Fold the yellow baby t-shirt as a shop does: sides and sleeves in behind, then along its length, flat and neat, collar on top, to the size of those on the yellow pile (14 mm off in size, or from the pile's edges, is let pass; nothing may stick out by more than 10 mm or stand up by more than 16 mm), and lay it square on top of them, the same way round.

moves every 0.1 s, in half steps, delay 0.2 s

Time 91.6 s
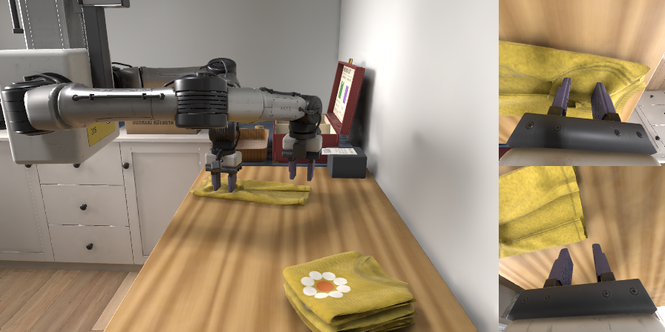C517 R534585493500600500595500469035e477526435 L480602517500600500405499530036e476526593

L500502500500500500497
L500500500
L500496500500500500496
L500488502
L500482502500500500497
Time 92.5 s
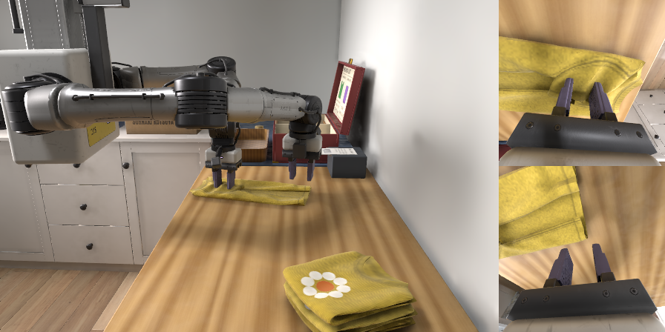C517 R534585493500600500595500469035e477526435 L480598517500600500405499530027e475523594

L507482516
L509486521
L509490521
L509494519500500500497
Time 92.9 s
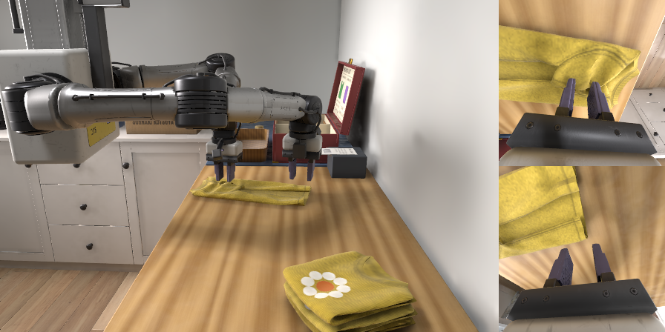C517 R534585493500600500595500469035e477526435 L481594520500600500405500530024e474521597

L507496514
L505498510
L502500506
Le498492502
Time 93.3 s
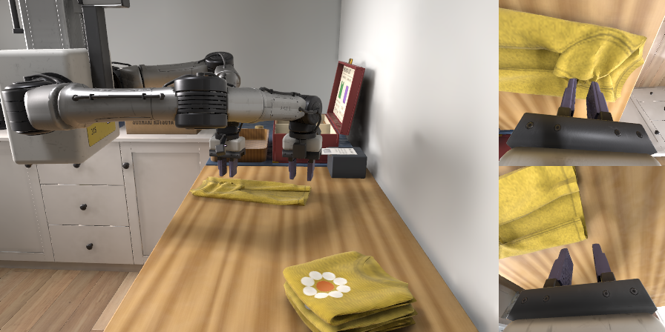C517 R534585493500600500595500469035e477526435 L483593524500600500405500530021e473520600

hold
hold
hold
L500500500
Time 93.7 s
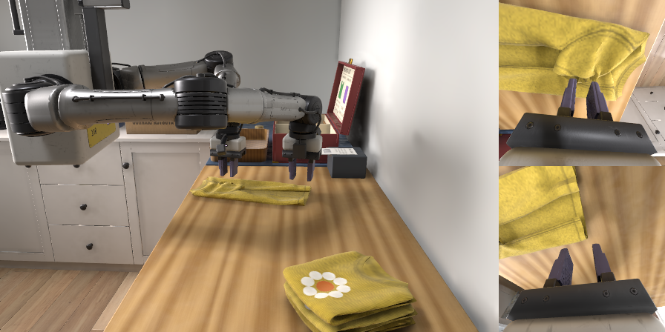C517 R534585493500600500595500469035e477526435 L483593524500600500405500530021e473519600

L500502500
L500504500
L500508500
L500512502
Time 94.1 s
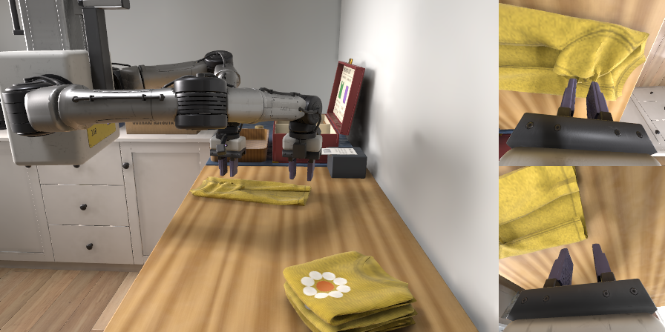C517 R534585493500600500595500469035e477526435 L483593524500600500405500530021e473520600

L500518502
L500522502
L500526502
L500528502
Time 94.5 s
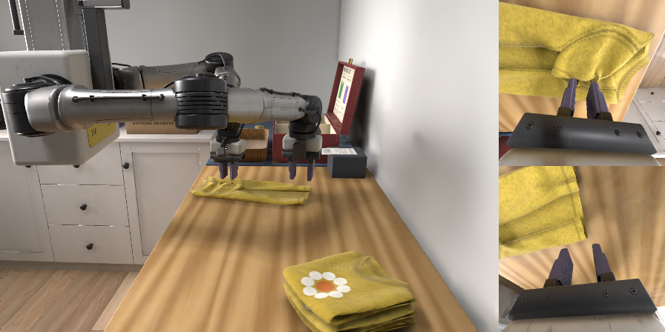C517 R534585493500600500595500469035e477526435 L483596524500600500405500530021e473522600

L502526502
L502520502
L500514502
L500510502
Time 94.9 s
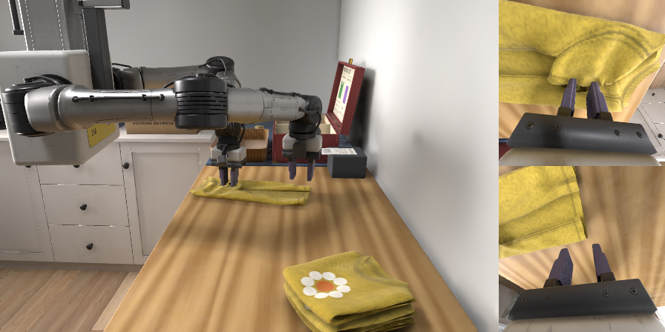C517 R534585493500600500595500469035e477526435 L484602525500600500405499530021e474525600

L500506500
hold
hold
hold
L500500502
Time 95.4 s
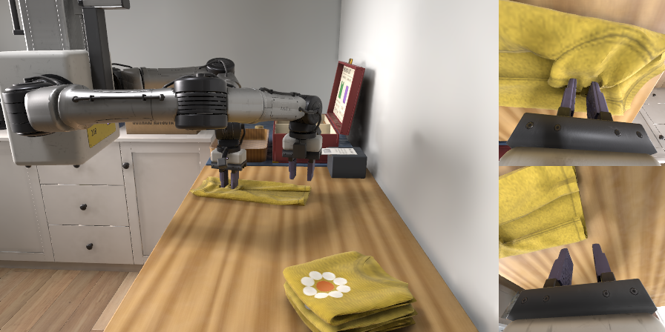C517 R534585493500600500595500469035e477526435 L484603525500600500405500530021e474526600

L500496502
R500502500 L500494500
R500502500500500502500 L500492500
L500488500
L500484500
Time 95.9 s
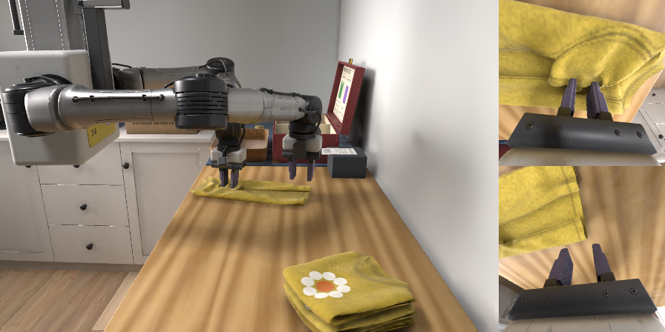C517 R534585492500600500595501469035e477526435 L484601525500600500405500530021e474525600

L500480500
R500502498500500502500 L500478502
L502476502
R500502500502500504500 L504476502500500500503e498480500
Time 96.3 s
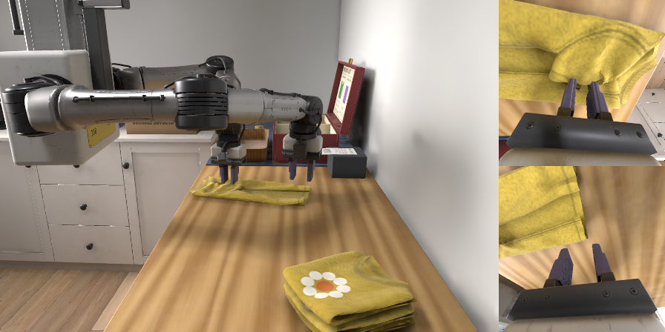C517 R534585492499600500595501469035e477527435 L484598525500600500405500530021e473523601

L512472501
R500502500500500504497 L522470502500500500505
R500502500 L542468503
R500502500502500504500 L562468502
